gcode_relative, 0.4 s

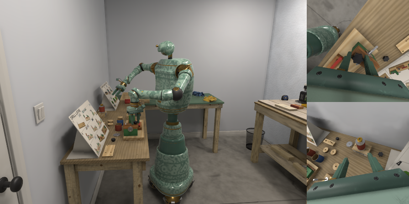R 441 -395 202, 75 16 -64, 21 -98 0, 58. L 499 262 124, 1 -1 -100, 100 9 1, 38. Base. Camera 1025 1532 619, -46 -86 -24, -88 47 -1

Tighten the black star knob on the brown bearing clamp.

T2 G91 G1 X0.3 Y-0.1 Z0.3 A-0.2 B0.4 C46.2 S37.7
